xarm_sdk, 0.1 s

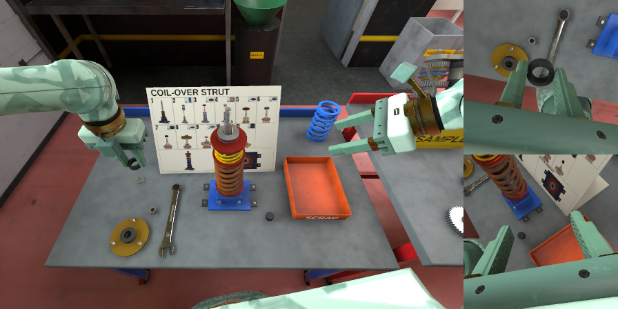R 400 -294 314, 41 57 -71, 82 -58 1, 70. L 468 171 241, 1 0 -100, -17 -98 0, 31. Base. Head -10 53. Camera 147 -13 644, 59 -11 -80, -17 -98 0
right.set_servo_cartesian([399.6, -293.9, 314.5, 179.2, -45.0, 55.4])
right.set_gripper_position(541)
left.set_servo_cartesian([468.1, 170.6, 241.3, -179.9, -0.3, -10.0])
left.set_gripper_position(239)
base.move(0.0, 0.0, 0.0)
head.move(-10.1, 53.0)

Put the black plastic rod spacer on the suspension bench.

right.set_servo_cartesian([399.5, -293.9, 314.4, 179.2, -45.0, 55.4])
left.set_servo_cartesian([470.6, 199.6, 195.9, -179.8, -0.5, -10.0])
left.set_gripper_position(160)
base.move(-0.1, 0.0, 0.0)
head.move(-9.9, 53.0)
